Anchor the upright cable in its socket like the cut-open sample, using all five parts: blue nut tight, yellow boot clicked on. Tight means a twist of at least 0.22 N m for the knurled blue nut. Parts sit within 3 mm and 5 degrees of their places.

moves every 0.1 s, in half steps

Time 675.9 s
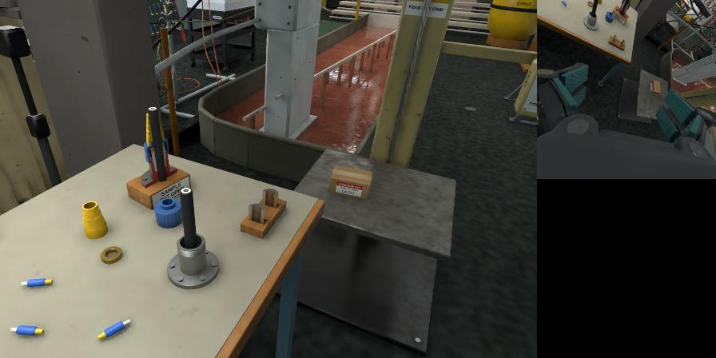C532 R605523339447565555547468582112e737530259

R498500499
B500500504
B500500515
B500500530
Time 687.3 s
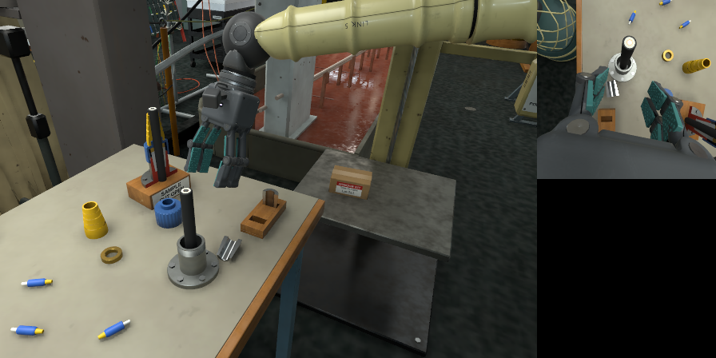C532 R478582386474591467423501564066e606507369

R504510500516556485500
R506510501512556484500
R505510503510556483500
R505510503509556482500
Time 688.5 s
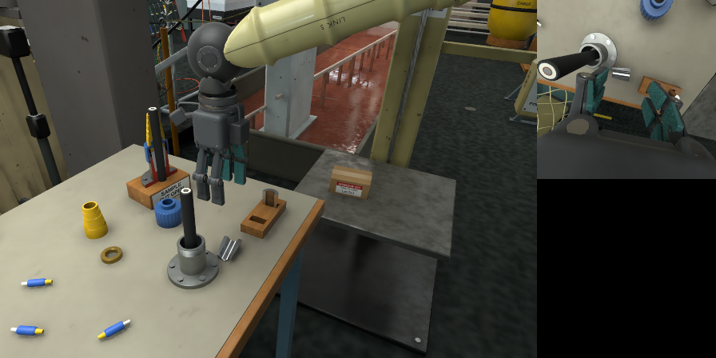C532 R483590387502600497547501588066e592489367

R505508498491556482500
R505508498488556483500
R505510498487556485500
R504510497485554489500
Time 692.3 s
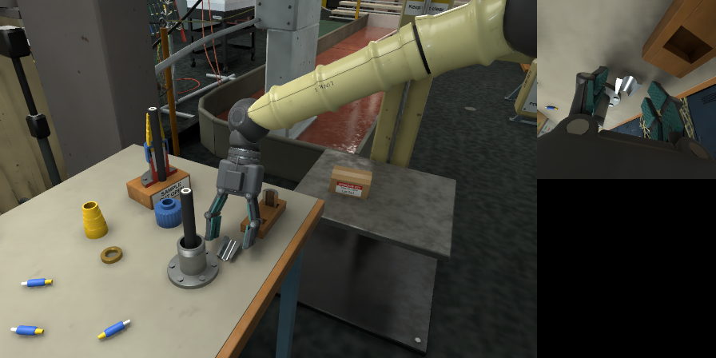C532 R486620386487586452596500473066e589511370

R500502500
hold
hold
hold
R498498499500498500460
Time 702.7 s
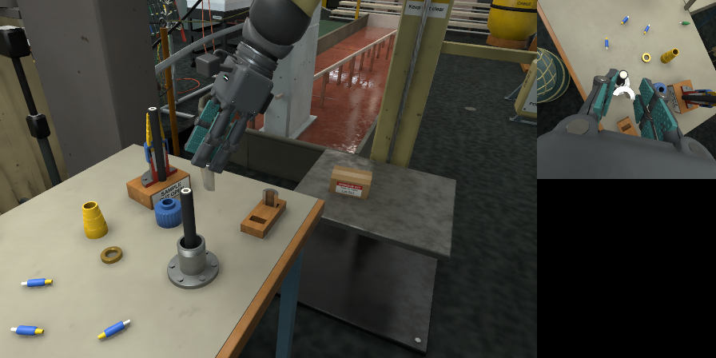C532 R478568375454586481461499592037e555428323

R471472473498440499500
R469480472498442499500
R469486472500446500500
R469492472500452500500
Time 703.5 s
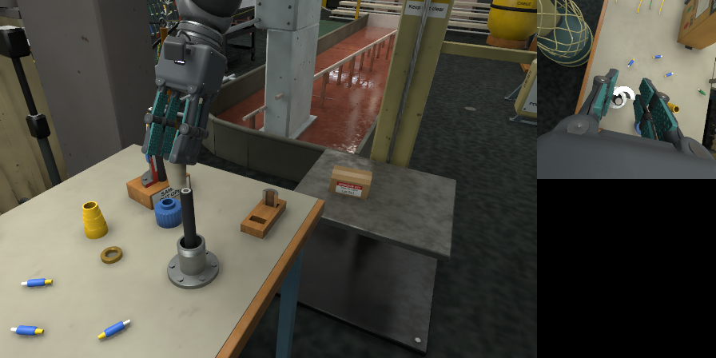C532 R468561365477587456411500546037e545434324

R497498496500496500500
R497500496
R497500496500498500500
hold
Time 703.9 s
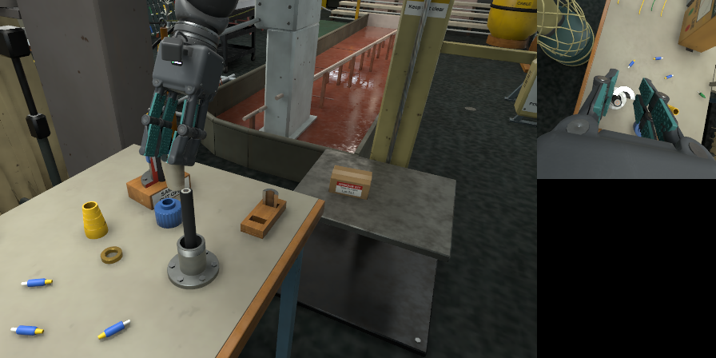C532 R467561365478587455410500543037e544434324

R500498500
hold
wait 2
R502514501
R503534504
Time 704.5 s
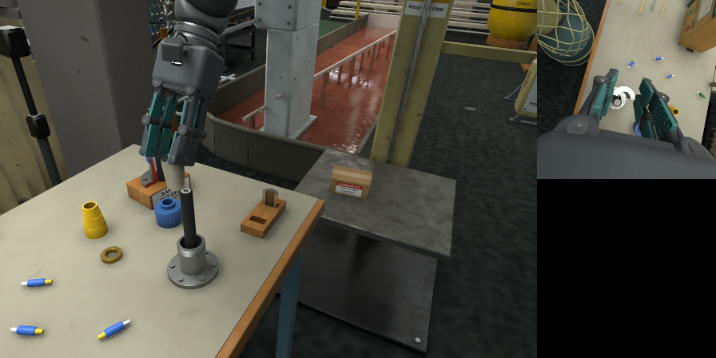C532 R467562365478587455410500543037e544435325

R504556506
R506572507
R507582508
R507582508
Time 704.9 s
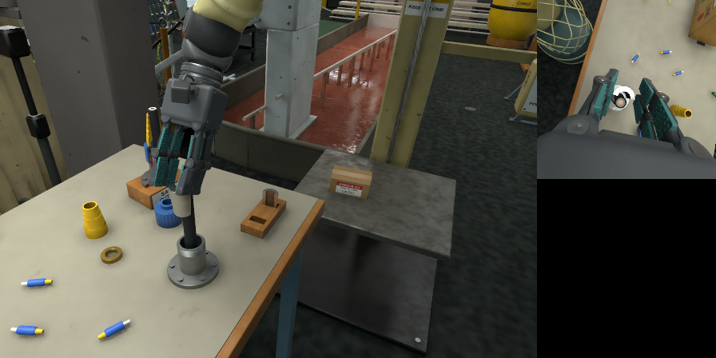C532 R468575366479586455410500543037e541444331

R508578506
R506572505
R504560502
R502548501
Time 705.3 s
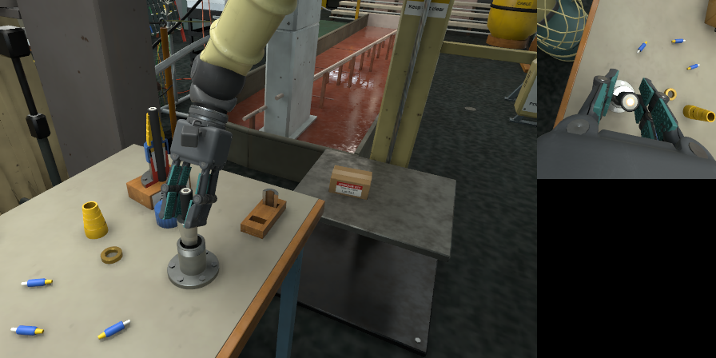C532 R469592368478586455410500543037e538454338

R500538500
R502532501
R502522501
R500512500
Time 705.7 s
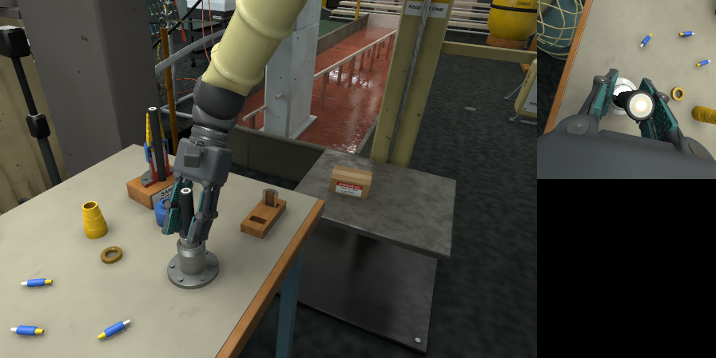C532 R469601368478586455410500543037e537458340

R500506500
hold
hold
hold
R500500500
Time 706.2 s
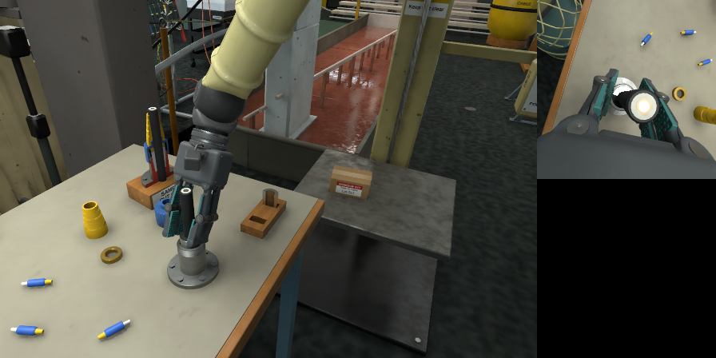C532 R469602368478586455410500543037e537459341

R500502500500500500523
R500502500
hold
hold
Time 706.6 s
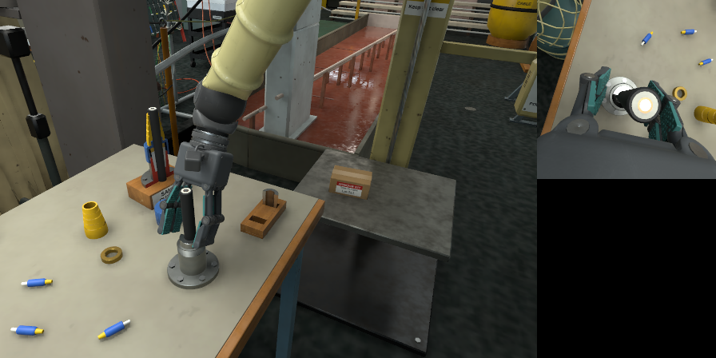C532 R469603368478586455410500543060e537460341

hold
hold
R501486503
R503472508
R512466521
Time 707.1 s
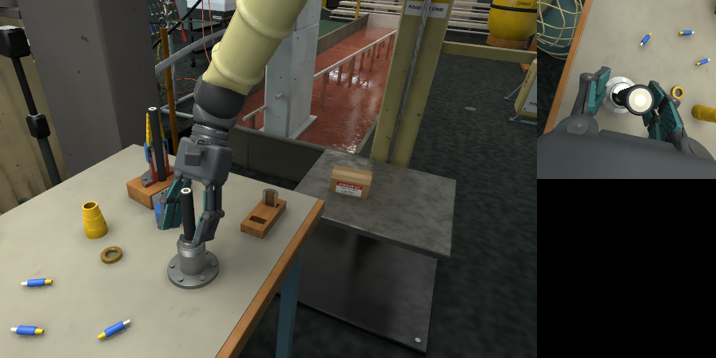C532 R470600369478586455410500543060e538458340

R520466538
R532464559
R543464573
R556476579
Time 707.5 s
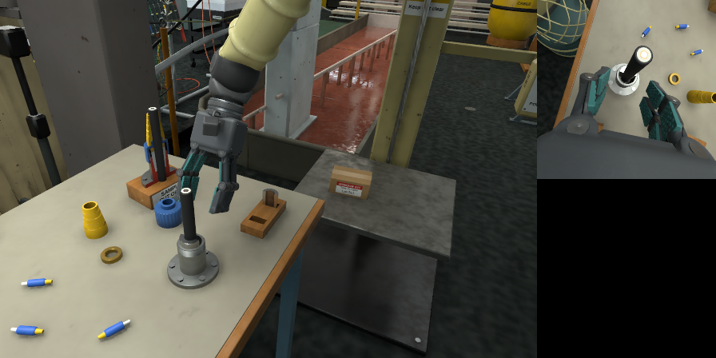C532 R476592381478586455410499543060e543456342

R566490582
R574498583
R577500585
R574502579
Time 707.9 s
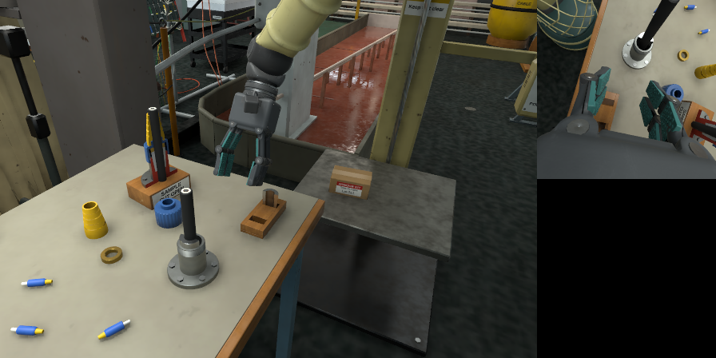C532 R492591400478586455410500543060e553461349

R563504567
R550510554501500498500
R535516539
R519520520
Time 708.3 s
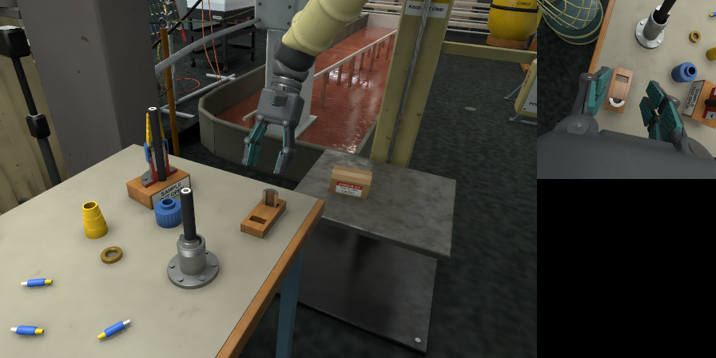C532 R503593413478586454410500543060e558468354

R508518506
R502512501
R499506497
R498502499
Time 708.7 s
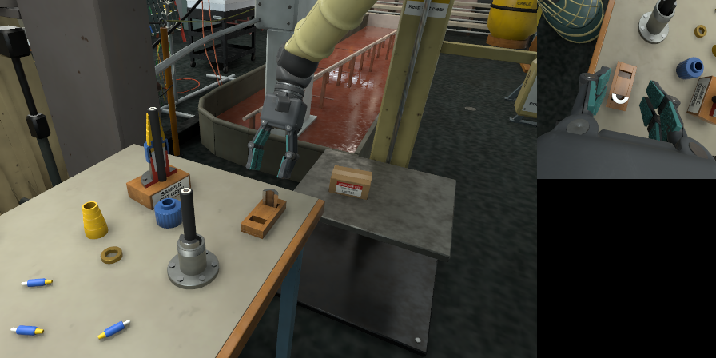C532 R505596414478586455410500543060e558471355

R496502498
hold
hold
hold
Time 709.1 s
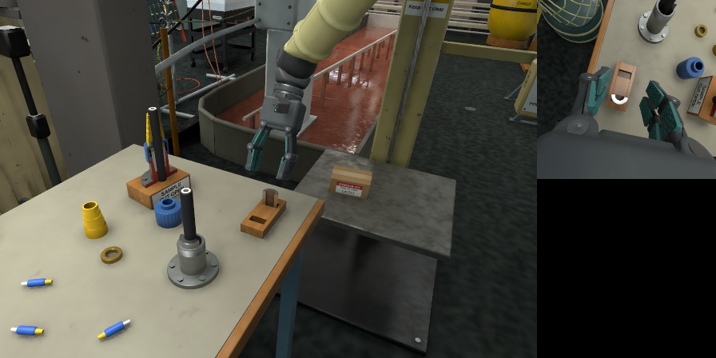C532 R504596414478587455410500543060e558471355

R500510496
R501526494
R501542494500498500500
R500550496
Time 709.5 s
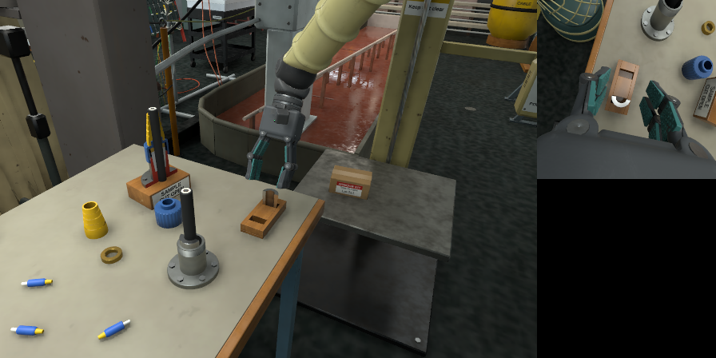C532 R504603413479586454409500542060e557474357

R501544498
R501530498
R499516497
R498508499
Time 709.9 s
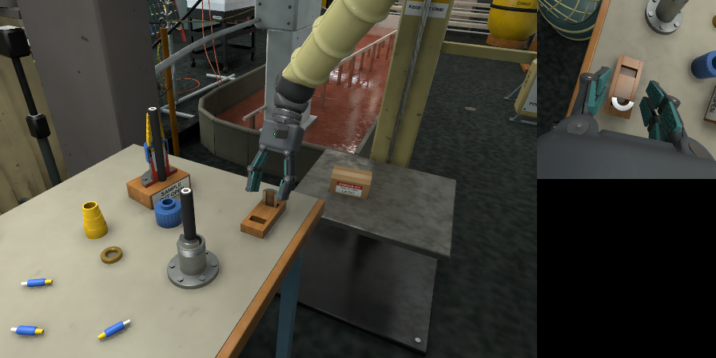C532 R504609413479586454409500542060e556479358

hold
R501502498
hold
hold
hold
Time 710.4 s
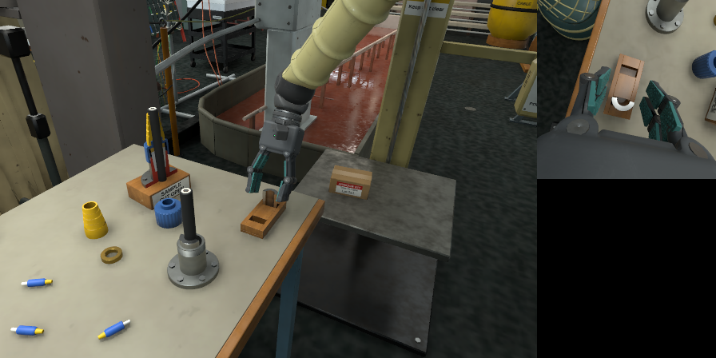C532 R504610413479586455409500542060e556479358

R498498499500500500460
R498498499500500500460
R500498500500500500460
R500500500500500500462
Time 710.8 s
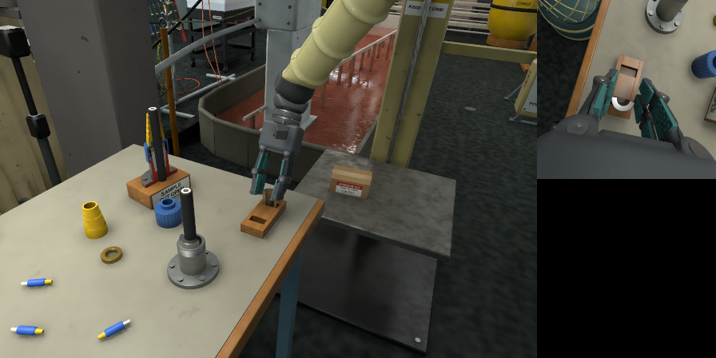C532 R504610413479586454409500542037e556479358

hold
hold
R499492497
R499478497
R497458496
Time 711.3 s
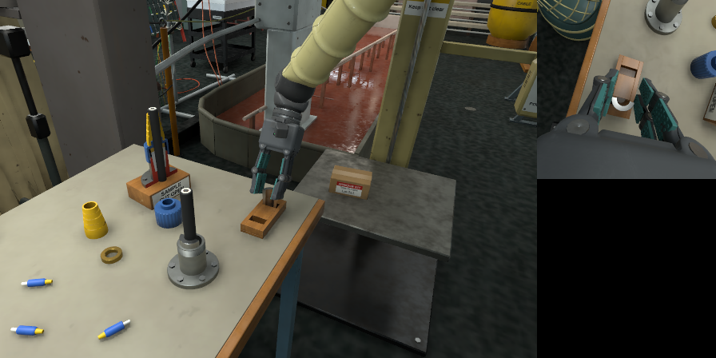C532 R504608413479586454409500542037e556478358

R494442493
R484444482
R471454469
R457464451500500500500
